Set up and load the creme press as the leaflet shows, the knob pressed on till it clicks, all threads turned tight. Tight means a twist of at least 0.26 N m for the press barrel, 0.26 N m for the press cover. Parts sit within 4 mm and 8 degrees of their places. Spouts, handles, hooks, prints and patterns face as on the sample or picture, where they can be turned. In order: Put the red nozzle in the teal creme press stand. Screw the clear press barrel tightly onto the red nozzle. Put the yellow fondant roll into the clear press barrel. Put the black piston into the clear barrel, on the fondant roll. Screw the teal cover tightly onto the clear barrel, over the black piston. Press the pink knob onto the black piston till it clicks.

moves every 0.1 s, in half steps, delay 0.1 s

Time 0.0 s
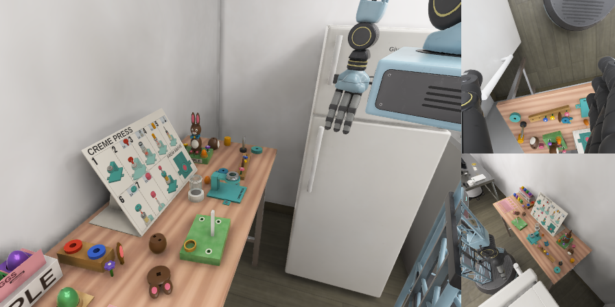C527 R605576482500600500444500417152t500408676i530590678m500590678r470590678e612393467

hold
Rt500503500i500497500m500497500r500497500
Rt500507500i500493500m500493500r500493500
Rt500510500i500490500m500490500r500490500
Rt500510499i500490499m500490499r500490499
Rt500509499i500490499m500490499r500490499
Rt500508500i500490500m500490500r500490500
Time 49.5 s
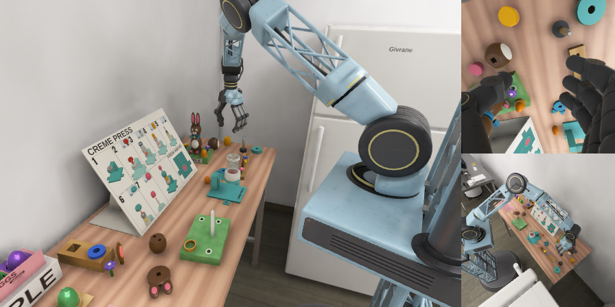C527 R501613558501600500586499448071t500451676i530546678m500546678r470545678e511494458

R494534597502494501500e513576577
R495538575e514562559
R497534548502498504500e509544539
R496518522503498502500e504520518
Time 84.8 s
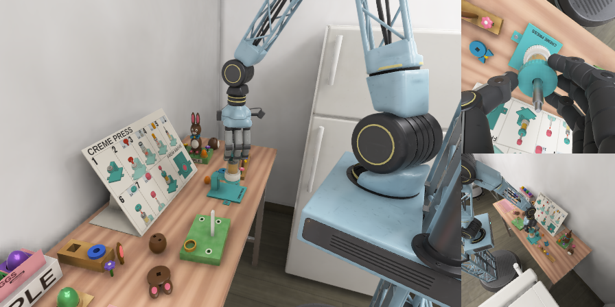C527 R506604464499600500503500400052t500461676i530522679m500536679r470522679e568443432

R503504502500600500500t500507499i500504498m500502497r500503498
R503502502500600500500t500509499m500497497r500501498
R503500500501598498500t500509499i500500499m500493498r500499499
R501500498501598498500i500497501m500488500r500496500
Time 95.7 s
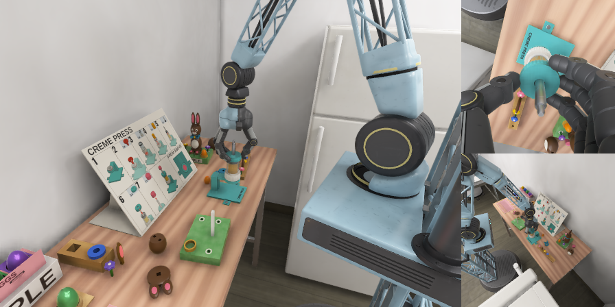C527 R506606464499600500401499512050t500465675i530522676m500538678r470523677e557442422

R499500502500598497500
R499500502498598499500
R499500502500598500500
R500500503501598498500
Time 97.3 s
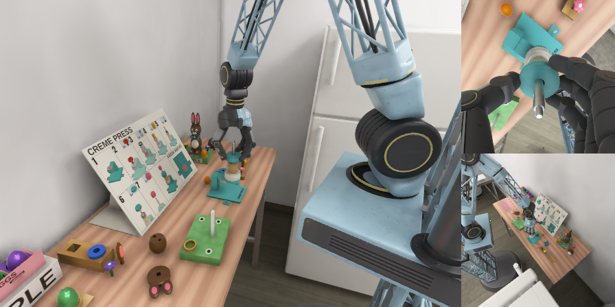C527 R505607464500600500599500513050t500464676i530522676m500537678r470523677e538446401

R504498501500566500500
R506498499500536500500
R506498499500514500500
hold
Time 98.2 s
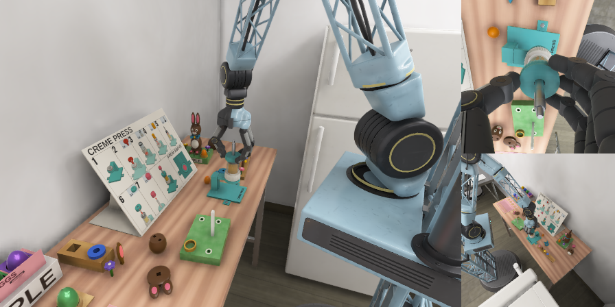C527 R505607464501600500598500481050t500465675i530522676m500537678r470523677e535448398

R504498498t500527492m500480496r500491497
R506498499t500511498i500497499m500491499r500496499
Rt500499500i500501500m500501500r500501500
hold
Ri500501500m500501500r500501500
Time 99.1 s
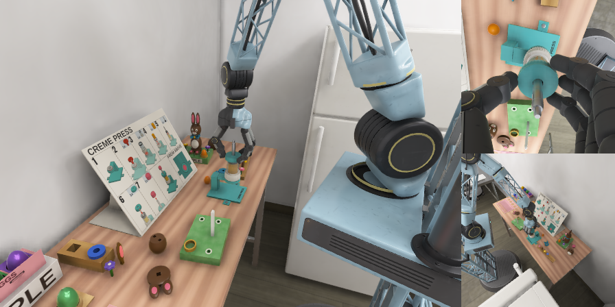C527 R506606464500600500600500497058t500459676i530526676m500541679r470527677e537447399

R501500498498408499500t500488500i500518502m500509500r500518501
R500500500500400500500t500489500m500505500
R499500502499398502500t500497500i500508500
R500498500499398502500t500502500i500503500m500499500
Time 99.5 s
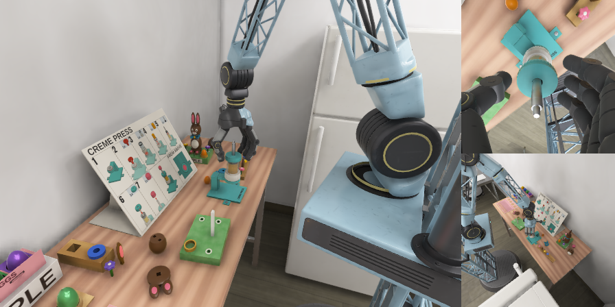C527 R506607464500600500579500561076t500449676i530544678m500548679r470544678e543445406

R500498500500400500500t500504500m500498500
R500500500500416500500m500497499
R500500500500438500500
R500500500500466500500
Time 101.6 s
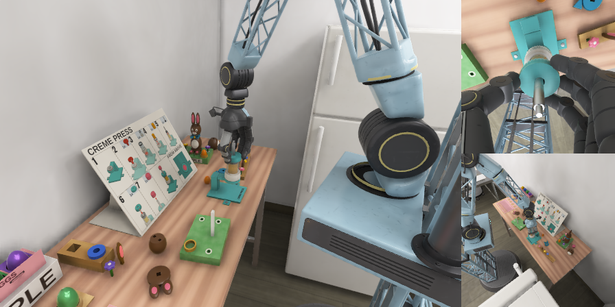C527 R506607464500600500560500580050t500464675i530524677m500538678r470520675e545444408

R502498504500534500500
R502500504500534500500
R502500504500534500500
R502500504500534500500
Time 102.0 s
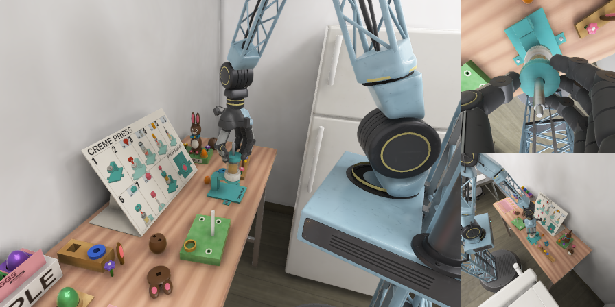C527 R506607464500600500577500564050t500465676i530524677m500538678r470520675e543445406

R504500505500534500500
R504500505500534500500
R504500505500534500500
R504500505502534501500
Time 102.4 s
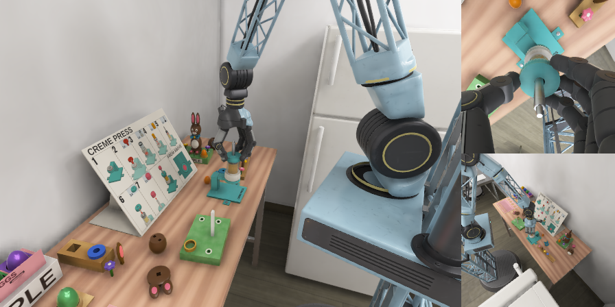C527 R505607464500600500590500544050t500464676i530524677m500538678r470520675e541445404

R504500505502534501500
R505500504500536500500
R505500504500536500500
R505500504500536500500
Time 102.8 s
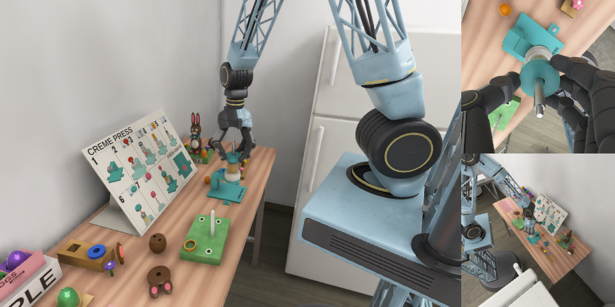C527 R505607464500600500598500521050t500464676i530524677m500538678r470520675e539446402

R505500504500536500500
R505500504500534500500
R505500504500526500500
R506500502500518500500
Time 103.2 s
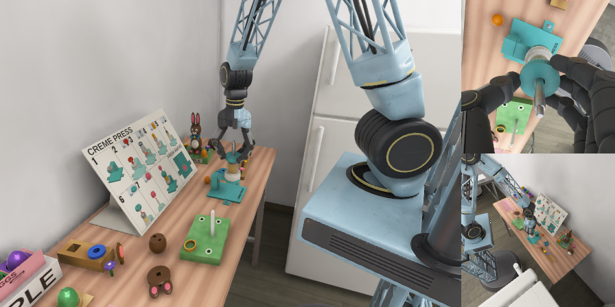C527 R505607464500600500600500500050t500464676i530523677m500538678r470521676e537447400

R506500502500514500500
R500500500500496500500t500532488i500490496m500478495r500491497
hold
R502500501500498500500
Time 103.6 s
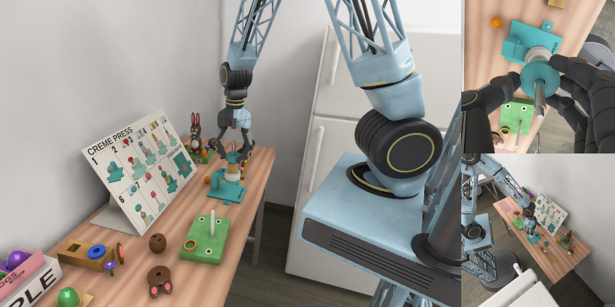C527 R505607464500600500600500501050t500465675i530524677m500538678r470521676e537447400

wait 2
Rt500520494i500493498m500486497r500494498
Rt500503500i500499500m500497500r500499500
Rt500499500i500501500m500501500r500501500
hold
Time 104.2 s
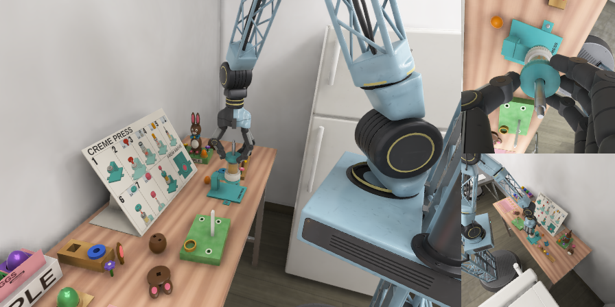C527 R505607464500600500600500500053t500463676i530524677m500539678r470522676e537447400

R500500500500504500500t500500499i500501500m500501500r500501500
R500496500i500502500m500501500r500501500
R501478498500500500500t500497500i500505500m500504500r500504500
R503452500500496500500t500492500i500514500m500507500r500514501
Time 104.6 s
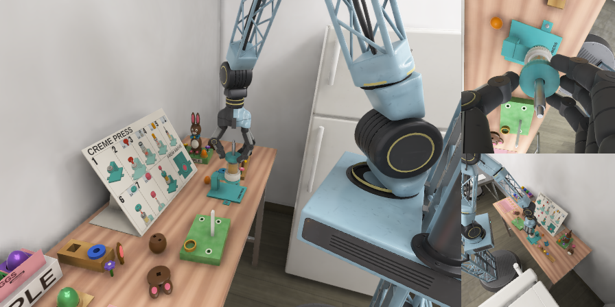C527 R505605464500600500600500499057t500461675i530526677m500541678r470524676e538446399

R500422500500488500500t500488500i500522500m500510500r500522501
R500406503500480500500t500491500i500517500r500518501
R502416514502470501500t500496500i500509500m500504500
R508440530502460501500m500500499r500504501
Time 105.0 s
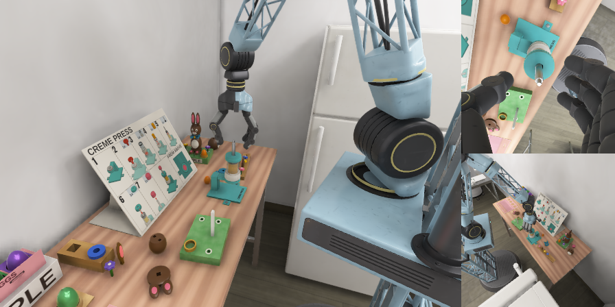C527 R506588465500600500599500512075t500452676i530545677m500550678r470544677e553440396

R511470560501450498500m500498500
R512488585501444498500m500498500
R511502597503442500500m500497500
R508510598502444501500m500497500
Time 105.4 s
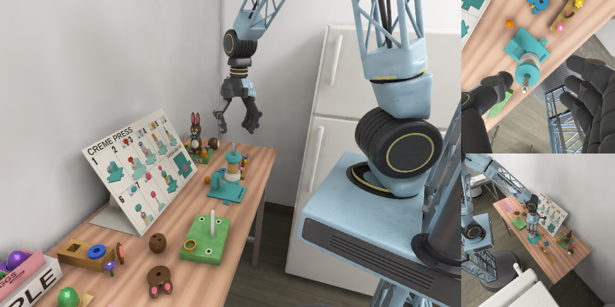C527 R508585480499600501587500549073t500452676i530546677m500548678r470546678e552440403

R504516597502444501500
R498522598502444501500
R494524600503442502500
R488526601503440502500
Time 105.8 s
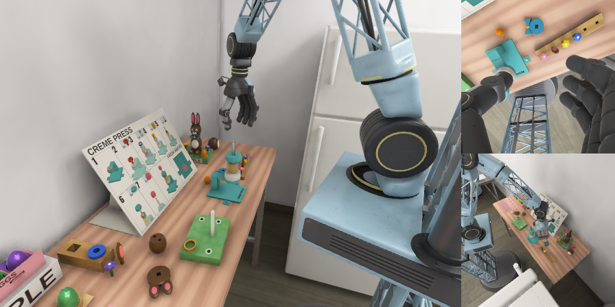C527 R508589500498600501561500579071t500452676i530546677m500546678r470546678e545446417

R480528602502438504500
R472532603500438503500
R463532604502436504500
R454532603502434504500
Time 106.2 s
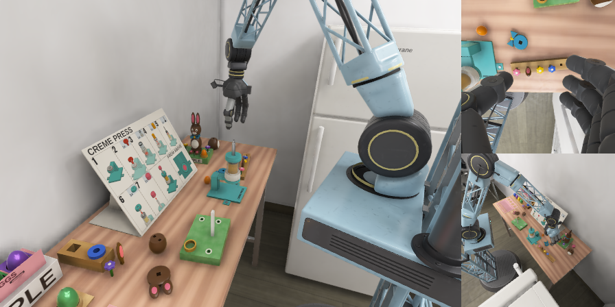C527 R502595522496600500521501598071t500452676i530546677m500546678r470546678e539455436

R448532598502434504500
R439532594502434504500
R432532589500434503500
R426534585500434503500
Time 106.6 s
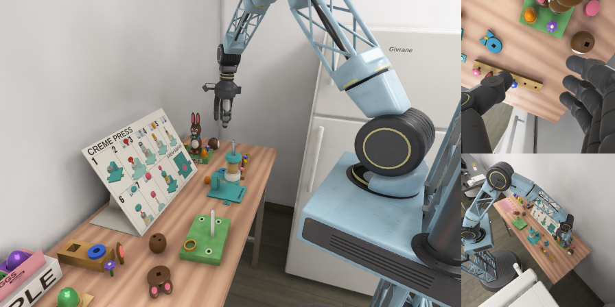C527 R491601541495600498473501596071t500452676i530546677m500546678r470546678e534469455

R422536579500436503500
R417540573501438506500e470592572
R414544566501440506500e468600568
R415554559500450503500
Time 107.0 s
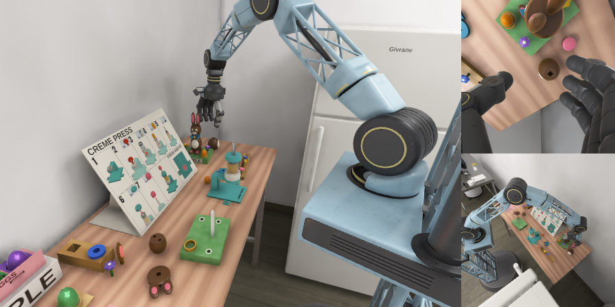C527 R475609557494600494434501575071t500452676i530546677m500546678r470546678e529488471

R422560549502462501500
R444560533502474501500
R465552517502484501500
R485530507
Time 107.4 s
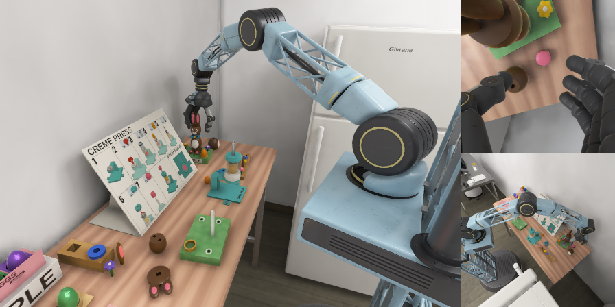C527 R463621565496600493420501560071t500452676i530546677m500546678r470546678e523508480

hold
R498500499500500503500
hold
hold
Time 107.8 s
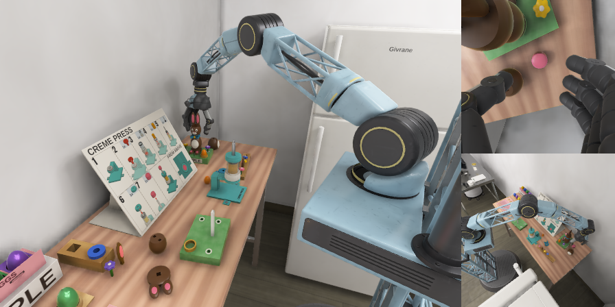C527 R462622565495600493419500559071t500452676i530546677m500546678r470546678e523509480

R497512498501500498500t500502501i500499501m500498500r500498500
R495526496501498498500t500505501i500495501m500495500r500495500
R492546494t500508500i500492500m500492500r500491500
R490556493t500511500i500489500m500489500r500489500
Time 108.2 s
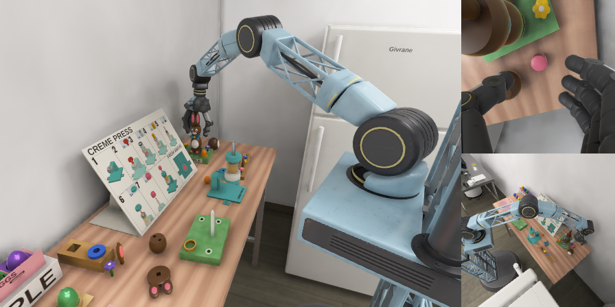C527 R461628565496600494419500558063t500456676i530542678m500542678r470542678e522511481

R492556494t500504500i500498500m500498500r500498500
R497552498t500514497i500493499m500493499r500494499
R500540500t500502500i500498500m500498500r500497500
R503534500t500502500i500499500m500499500r500498500
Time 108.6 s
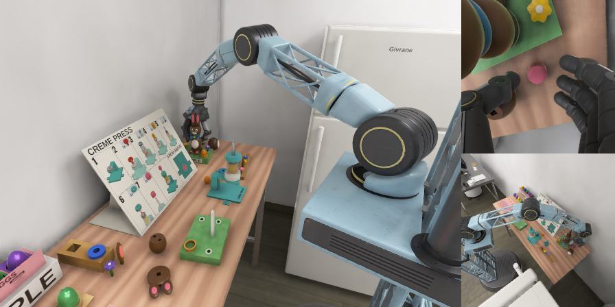C527 R460638564496600493419500558045t500466675i530535678m500535678r470535678e520518482

R500524500t500511498i500494499m500494499r500493499
R500520500t500500501i500499500m500499500r500499500
R500516500t500503500i500498500m500498500r500498500
R500514500t500495501r500501501
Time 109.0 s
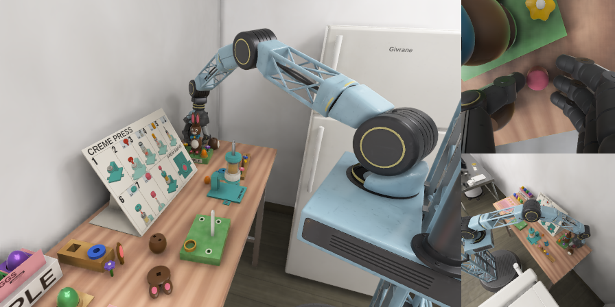C527 R460643564496600494419500558041t500469675i530532678m500533678r470532678e520520483

R500508500r500501500
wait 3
R500500500
R500498500r500502501
hold
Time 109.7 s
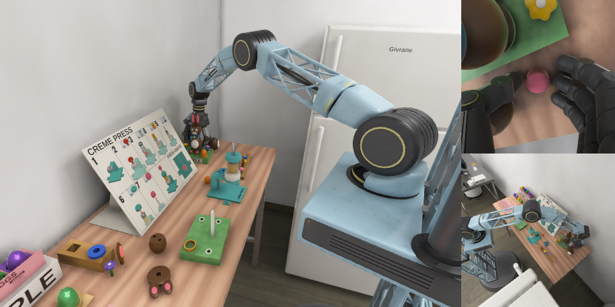C527 R460644564496600494419500558043t500466676i530532678m500532678r470532678e520521483

hold
hold
Rt500508500m500492500
hold
hold
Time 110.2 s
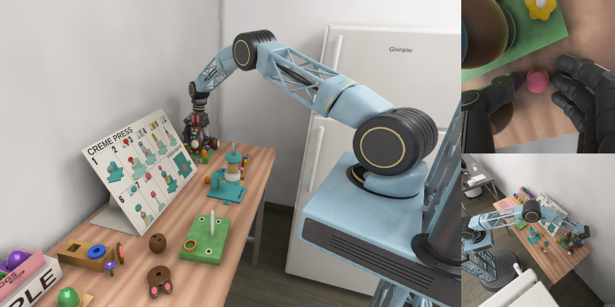C527 R460643564495600494419500558034t500470676i530532678m500527678r470533678e520521483

Rt500503500
Rt500503500m500497500
Rt500504500m500495500
Rt500505500m500493500
Rt500505500m500492500
Rt500506499m500491499
Rt500506498m500491497
hold
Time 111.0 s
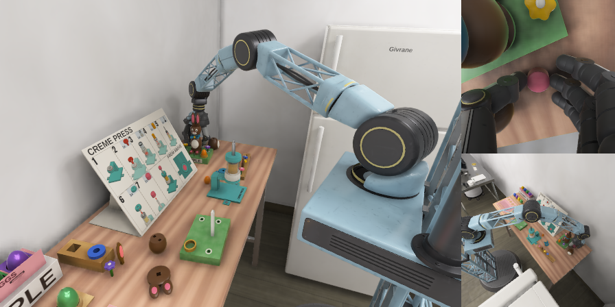C527 R460643564495600494419500558029t500473677i530532678m500525679r470533678e520520483

hold
R500480500
R500454500
R500420500
R502400497
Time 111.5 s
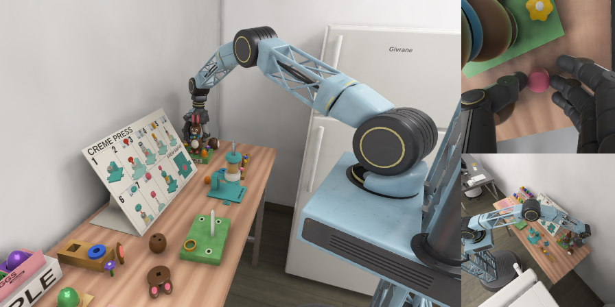C527 R460635564495600494419500558029t500473676i530532678m500525679r470533678e521515482

R504388495
R506386492
R509386487
R513388482
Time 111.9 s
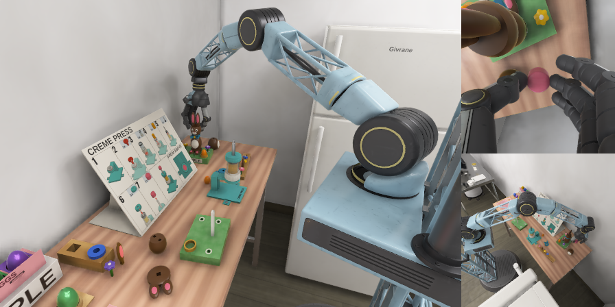C527 R461612562495600494419500558029t500473676i530532678m500525679r470533678e524501477

R519392474
R523396465
R530404452
R538410441
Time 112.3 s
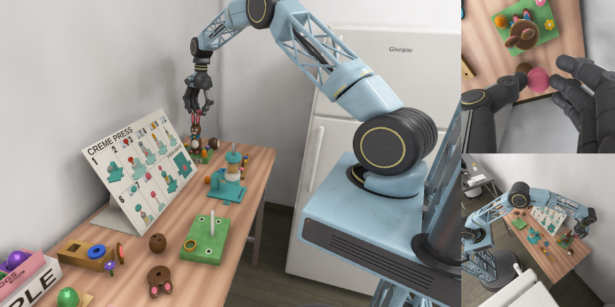C527 R466591555495600494419499558029t500473676i530532678m500525679r470533678e530484468

R545426429e533412435
R549440419
R551458411
R553472407
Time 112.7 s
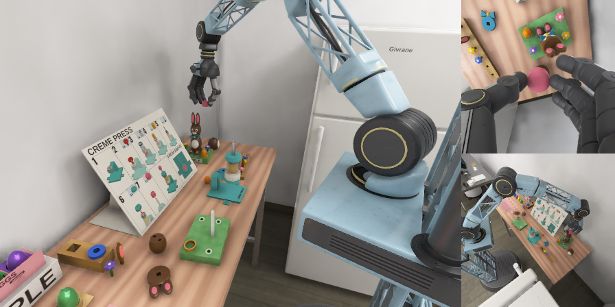C527 R476578539495600494419499558029t500473676i530532678m500525679r470533678e538466454

R552484402
R552488399497500498500
R550488398
R547488398
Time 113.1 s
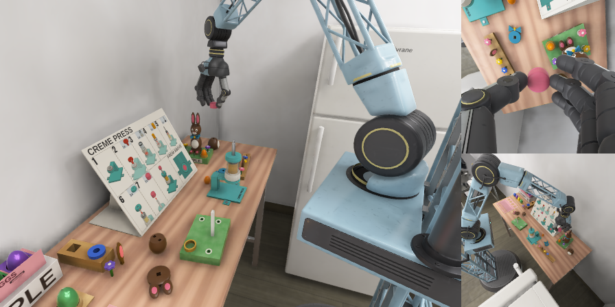C527 R486575519495600494419500558029t500473676i530532678m500525679r470533678e548452439

R546490397
R544490396
R542490395
R540490395
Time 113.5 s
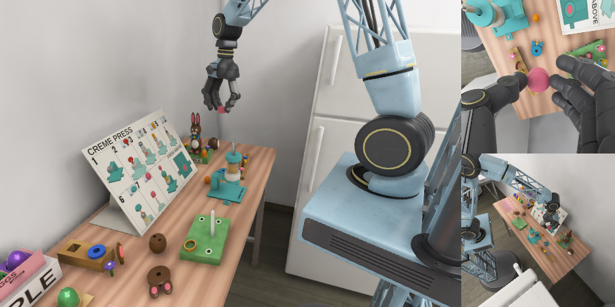C527 R495573497495600494419500558029t500473676i530532678m500525679r470533678e559443425

R536492393
R535494394
R532498395497500500500
R530504401
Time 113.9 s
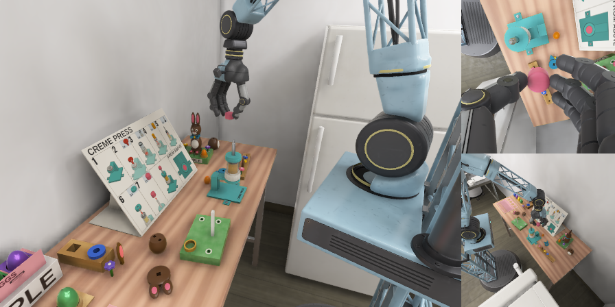C527 R503572475495600494419500558029t500473676i530532678m500525679r470533678e571437411

R521514424
R513520452
R504516478
hold
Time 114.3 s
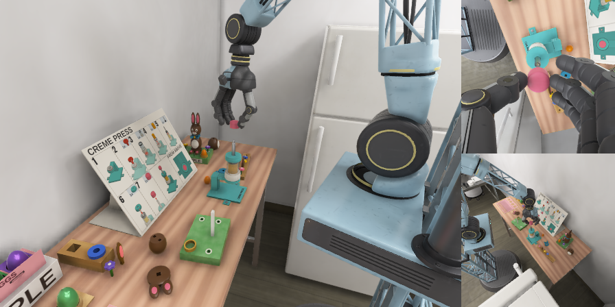C527 R506575464495600493419500558029t500473676i530532678m500525679r470533678e575435406

R501500498498500499500
hold
R499504502
R499520502
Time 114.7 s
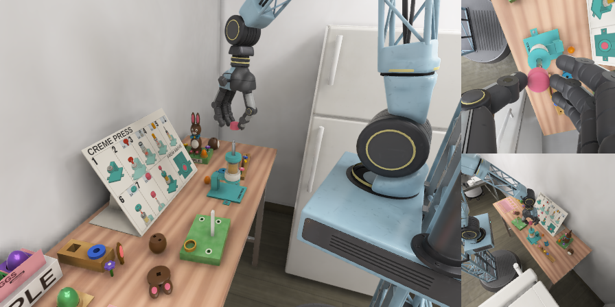C527 R506576464496600492419501558029t500473676i530532678m500525679r470533678e575435407

R502538501500500503500
R502546501502500504500
R500540500
R500530500
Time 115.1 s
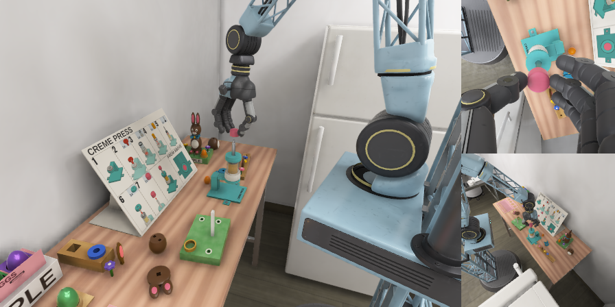C527 R506584464494600493419499559029t500473676i530532678m500525679r470533678e571436410

R500522500
R500514500
R500510500
R500510500
